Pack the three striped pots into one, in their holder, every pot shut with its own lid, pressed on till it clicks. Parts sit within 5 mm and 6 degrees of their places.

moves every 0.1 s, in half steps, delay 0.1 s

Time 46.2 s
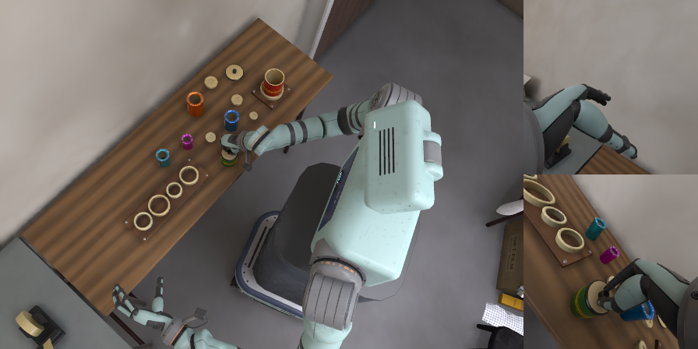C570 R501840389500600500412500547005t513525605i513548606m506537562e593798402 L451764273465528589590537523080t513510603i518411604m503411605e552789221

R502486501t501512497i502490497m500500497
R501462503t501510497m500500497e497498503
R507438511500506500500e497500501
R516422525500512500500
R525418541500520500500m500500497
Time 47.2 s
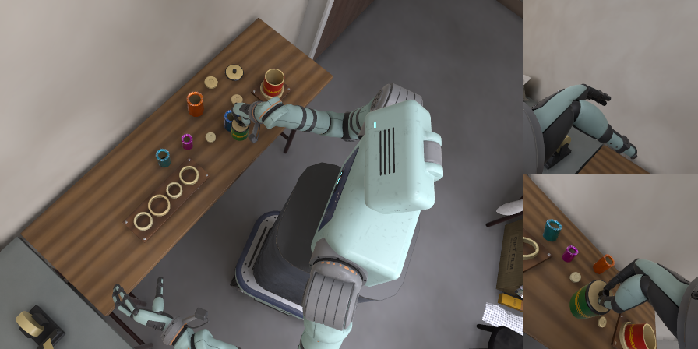C570 R511809407500600499428500570004t512526604i514549606m506537554e592800396 L451764273465528589590537523080t513510603i518411604m503411605e552789221

R513452590502534501500e467494509
R508474599501534498500e471488526
R520490599501534498500e490490526
R547496590503534499500t502510497m500501499e514496520
R570498582502534501500
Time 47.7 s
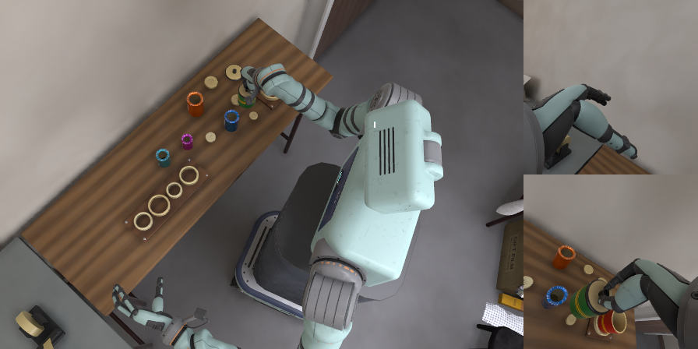C570 R516801432500600499454501589004t512526604i514549606m506537554e588798401 L451764273465528589590537523080t513510603i518411604m503411605e552789221

R581500573502532501500
R581508569503530499500
R574520570501530498500e547496518
R555528563500528500500
R535528549502520501500
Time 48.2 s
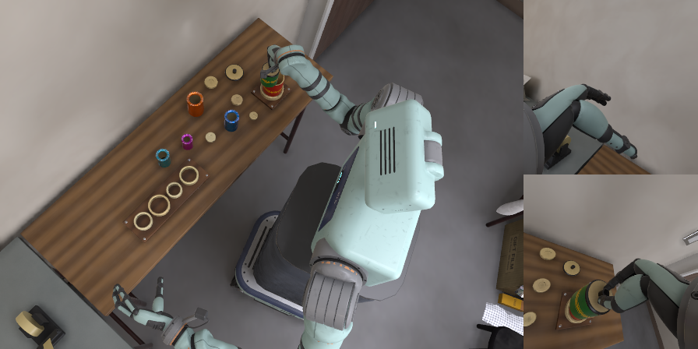C570 R536804452500600500482500598004t513526604i514549606m506538553e600798404 L451764273465528589590537523080t513510603i518411604m503411605e552789221

R520520531503512499500
R508508512500506500500
hold
hold
hold
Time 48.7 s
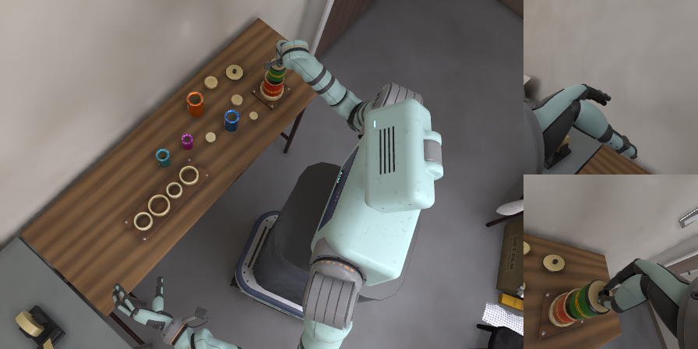C570 R540808458500600500490500599004t513526604i514549606m506538553e602797405 L451764273465528589590537523080t513510603i518411604m503411605e552789221

R500498500
hold
hold
R499508502504500500500
R499520502509500499500
R502524501t503510497
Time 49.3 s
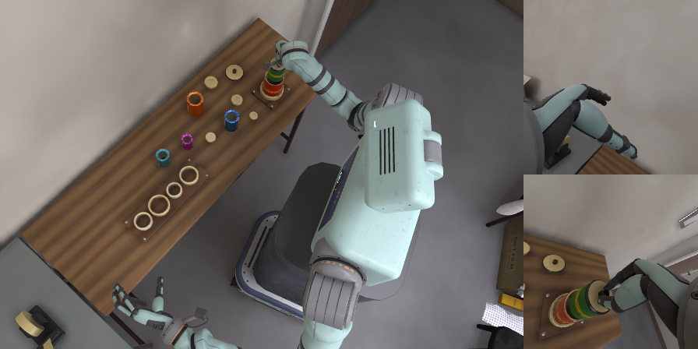C570 R539810458500600502490498599004t513526604i514549606m506538553e604797405 L451764273465528589590537523080t513510603i518411604m503411605e552789221

R502522501504500501500
R500526500e519496507
R500532500
R500540500
R502546501
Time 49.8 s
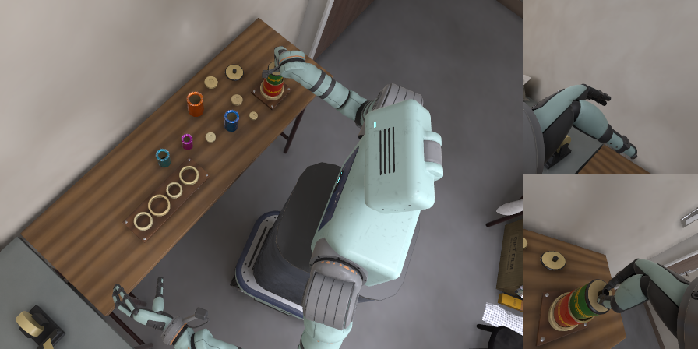C570 R539819458500600505490495599004t514526604i514549606m506538553e609796406 L451764273465528589590537523080t513510603i518411604m503411605e552789221

R502550501
R502548501
R502542501
R500534500e507496505
R501524498
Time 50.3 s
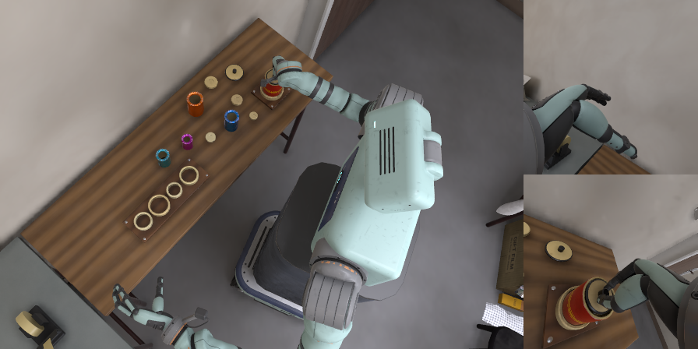C570 R539832459500600505490495599004t514526604i514549606m506538553e611796406 L451764273465528589590537523080t513510603i518411604m503411605e552789221

R501516498
R500508500
hold
hold
hold
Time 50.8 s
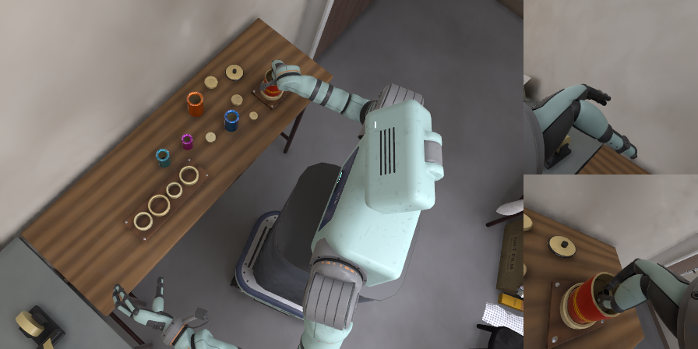C570 R539836458500600505490495599004t514526604i514549606m506538553e612796406 L451764273465528589590537523080t513510603i518411604m503411605e552789221

R502498501t500507498i500492497
R501494498t500503499i500497499
R501492498t500499500i500501500
R501488498t500499500
R501482498t500498500i500502500
R500474500t500498500i500502500
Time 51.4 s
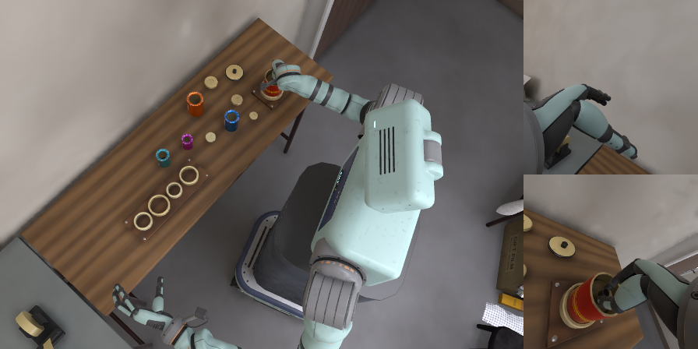C570 R539834458500600505490495599007t514525604i513551606m506538553e612796406 L451764274465528589590537523080t513510603i518411604m503411605e552789221

R500460500t500494500i500507500m500500501
R502452501t500496500i500507499m500501503
R500456500t499498500i499505499m500499504e494498504
R500466500m500498507
R500480500m500499506
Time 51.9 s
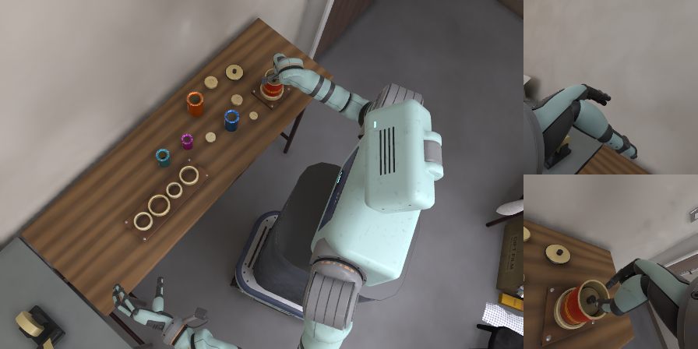C570 R539824458500600505490495599014t514520604i513557605m506538556e610796406 L451764273465528589590537523080t513510603i518411604m503411605e552789221

R502490501m500498504
Rm500500502
Rm500500502
R500498500
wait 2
R494502504500504506500
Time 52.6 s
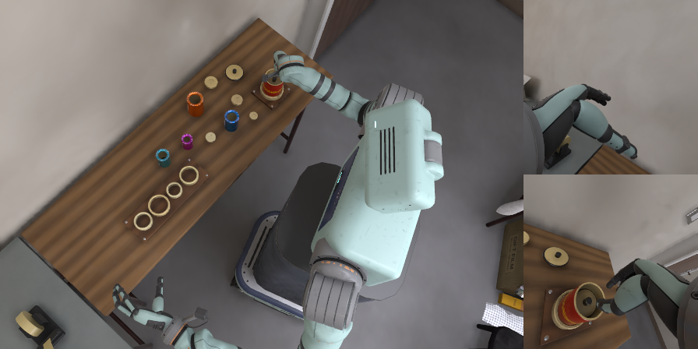C570 R539822458500600505490495599014t513521604i513558605m506536562e610796406 L451764273465528589590537523080t513510603i518411604m503411605e552789221

R487508506502510511500
R480516507504516518500
R475520510506520524500
R474520512505522526500
R474520512505522526500
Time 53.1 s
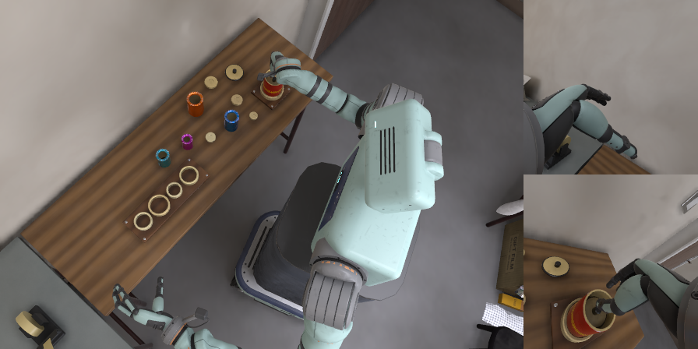C570 R534826460485599509504492600014t513521604i513558605m506536562e607797403 L451764273465528589590537523080t513510603i518411604m503411605e552789221

R474520512507522526500
R472520511507522526500
R472522511505522526500e481504493
R474522512505522526500
R474520512507522526500
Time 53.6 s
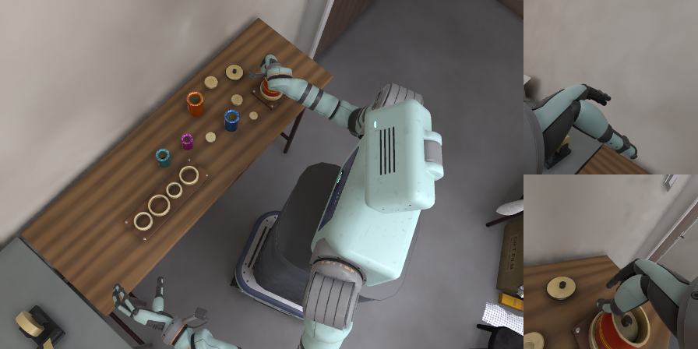C570 R525833464465592519528490596014t513521604i513558605m506536562e601799400 L451764273465528589590537523080t513510603i518411604m503411605e552789221

R473520509507522526500
R472522511505522526500
R472522511505522526500
R475522510505522526500
R477520511506520524500
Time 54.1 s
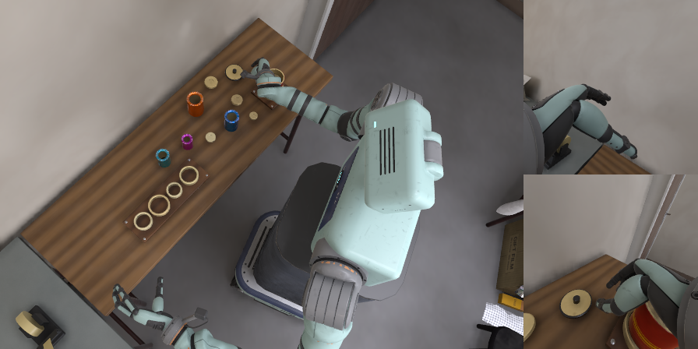C570 R517839467449579534549495587014t513521604i513558605m506536562e592800397 L451764273465528589590537523080t513510603i518411604m503411605e552789221

R482516508504516518500
R487510506504510512500
R493504502502506507500
R500500500
hold
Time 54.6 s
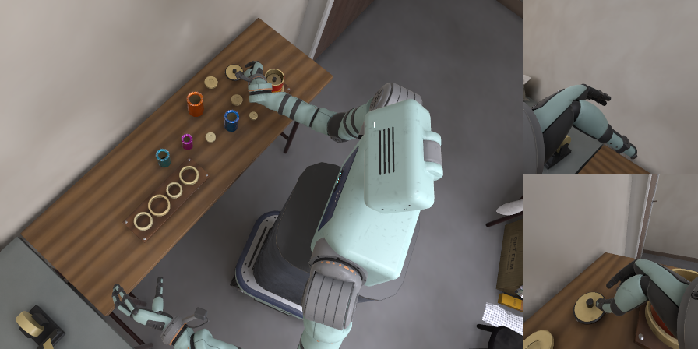C570 R513842469444571542559500581014t513521604i513558605m506536562e587799396 L451764273465528589590537523080t513510603i518411604m503411605e552789221

hold
hold
R485510511
R467526524
R465534525
R473536520499500502500
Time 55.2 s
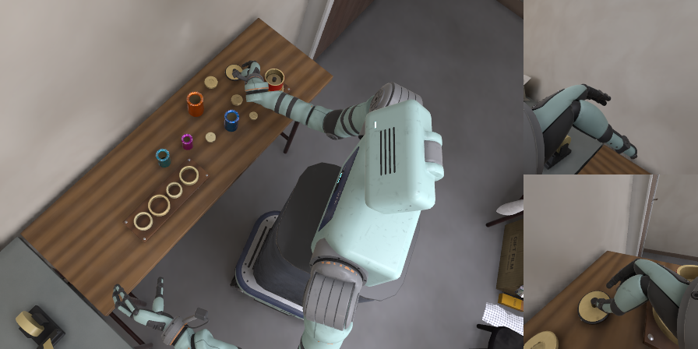C570 R508847472444571542559500581014t513521604i513558605m506536562e579796400 L451764273465528589590537523080t513510603i518411604m503411605e552789221

R487532512
R499526504
R503512499
R503502499
hold
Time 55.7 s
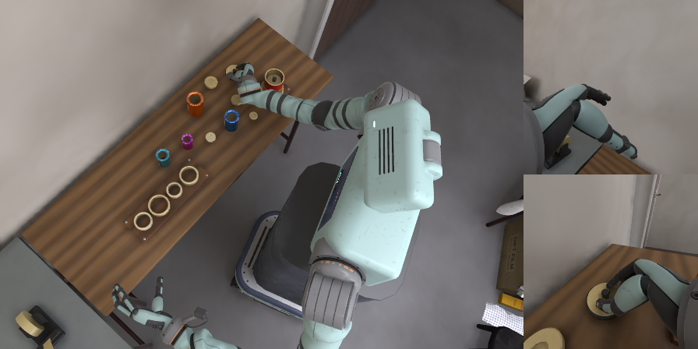C570 R505854475443571542559500581014t513521604i513558605m506536562e574794403 L451764273465528589590537523080t513510603i518411604m503411605e552789221

hold
hold
Rt500504500i500496500
R503498499
Ri500495500
Rt499504500i500495500
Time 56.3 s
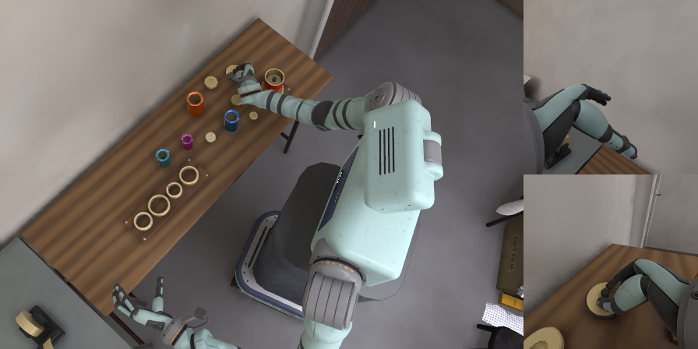C570 R505854474443571542559500581009t513524604i513555605m506536562e574794403 L451764273465528589590537523080t513510603i518411604m503411605e552789221

Ri500495500
Rt500503500i501494500
Rt500504500i501494500
R502498501t500504500i500499499
Rt500503499i501495498
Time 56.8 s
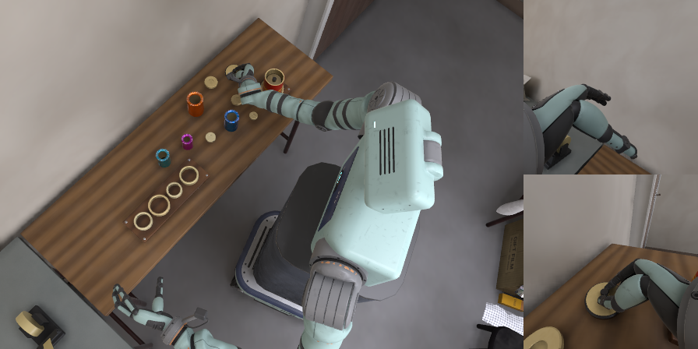C570 R505854474443571542559500581004t513527605i513551606m506536562e574794403 L451764273465528589590537523080t513510603i518411604m503411605e552789221

Rt500507498i501491497m500500498
R502484501t500504498i501493498m500500497
R502460501i501495499e522508500
R507436498500496500500t500504499m500500497
R517418494500492500500
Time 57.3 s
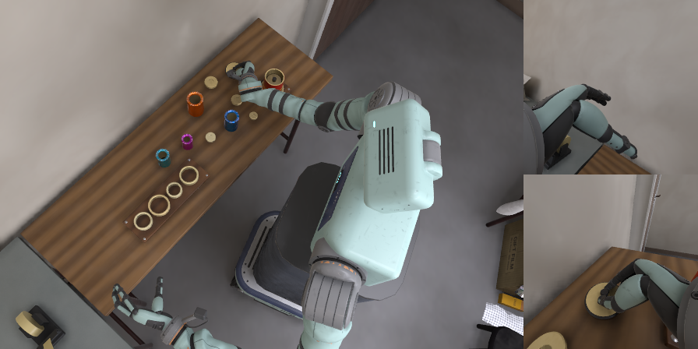C570 R506846474443571541558501581004t513526604i514550606m506537559e579796402 L451764274465528589590537523080t513510603i518411604m503411605e552789221

R530408488502488501500t500505499m500500498
R540402485502484501500t501507498i501494498m500500498e572514491
R549404482502480501500i501493498m500500497e578510497
R557410479500480500500t501508498i501492498e581506496
R567424474500480500500t501509497i501491497m500500497e589500495
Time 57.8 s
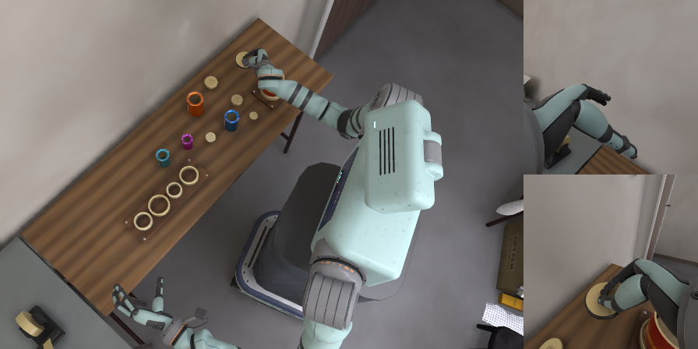C570 R517821469437571531545500589004t513527604i514550606m506537556e599800399 L451764273465528589590537523080t513510603i518411604m503411605e552789221

R580444468502478501500e603494492
R589470463502478501500m500501498e616486486
R594496460500480500500e622474482
R581514466500482500500
R558522477500486500500
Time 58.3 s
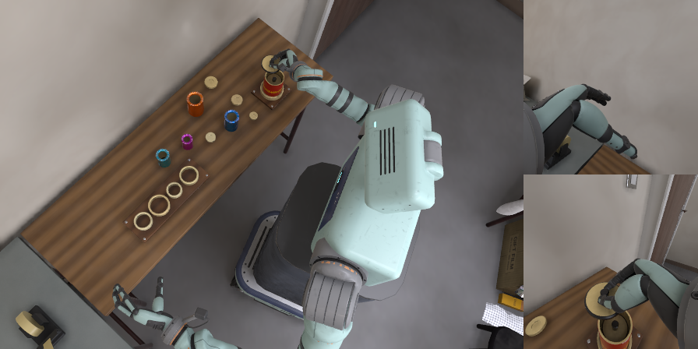C570 R540816459432571519527500596004t513527604i514549605m506538553e629795395 L451764273465528589590537523080t513510603i518411604m503411605e552789221

R533520487t501508498i500493498
R512510496500498500500t501505499i500496499
R502504501500498500500t501504499i500497499m500500501
Rm500499502
R500498500m500499503
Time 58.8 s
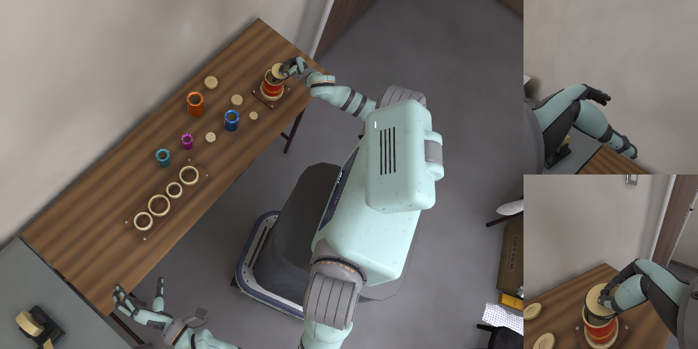C570 R544819457431571517523500597004t513527604i513550606m506537554e635792393 L451764273465528589590537523080t513510603i518411604m503411605e552789221

hold
hold
hold
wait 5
R489514502
R479530505502500501500
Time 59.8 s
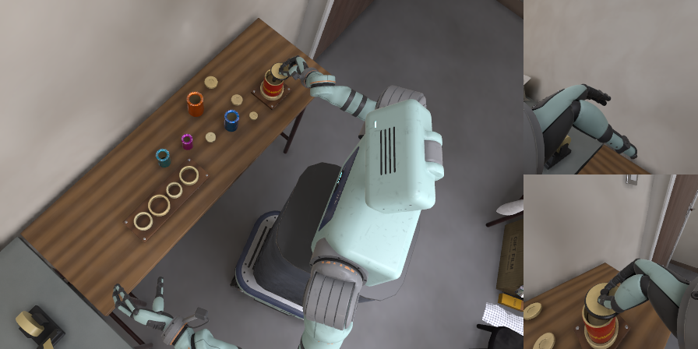C570 R544819457431571517523500597004t513527604i513550606m506537556e634793393 L451764273465528589590537523080t513510603i518411604m503411605e552789221

R481534506504500500500
R488532504e487506500
R493526502e493504502
R498522499e496502499
R500518500
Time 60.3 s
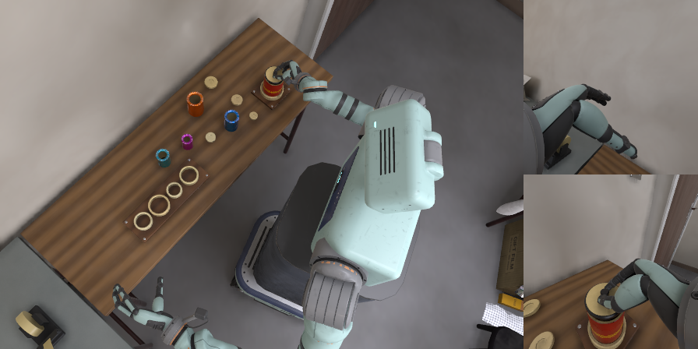C570 R540828458432571518523498597004t513527604i513550606m506537556e630795393 L451764273465528589590537523080t513510603i518411604m503411605e552789221

R499514502
R497516501t499504499i501495498
R495520502t498505499i501494498
R495520502t499506499i501492498m500500499
hold
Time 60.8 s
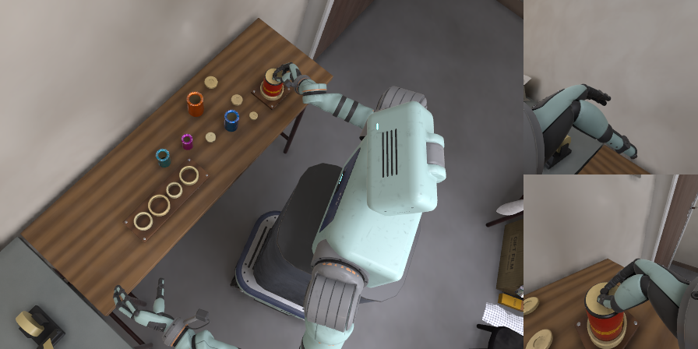C570 R540830458431570519523497597004t515527604i514551605m506537556e629795392 L452764273465528589590537523080t513510603i518411604m503411605e552789221

Rt498507498i500490497m500500498
Rt498508498i500489497
R494516504m500501498
R497506501
R498496499
R500492500
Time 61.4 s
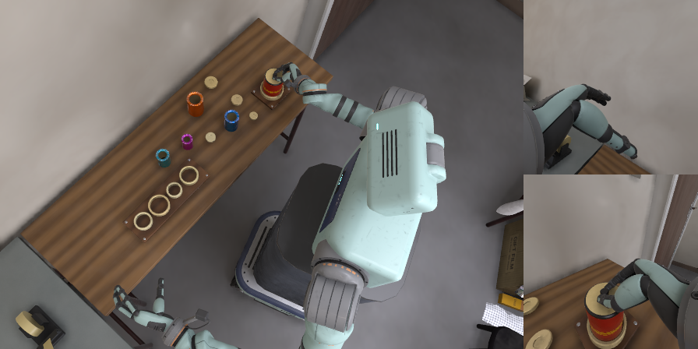C570 R540830458431570519523497597004t514528604i513550606m506538553e630795392 L451764273465528589590537523080t513510603i518411604m503411605e552789221

R500490500
R500488500t500506498i501493497
Rt501504499i501496498m500500501
Rm500499502
hold
